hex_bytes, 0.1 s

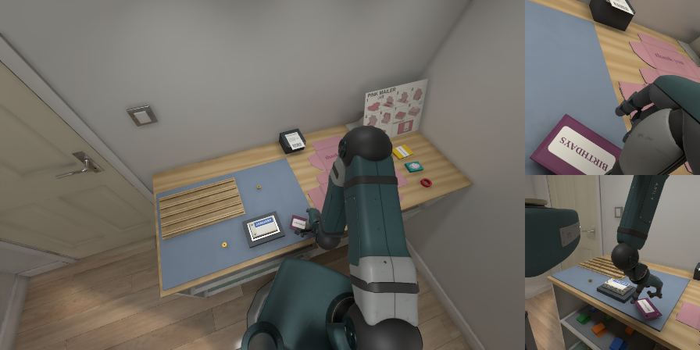R 190 884 318, -21 98 6, 30 0 95, 70, tips 15 -11 123, 15 105 124, 6 43 78. Base. Head 26 57. Camera 955, 0 84 54, 100 0 0

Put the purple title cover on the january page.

800800800800800800413800800800800800800800800800800800800800800
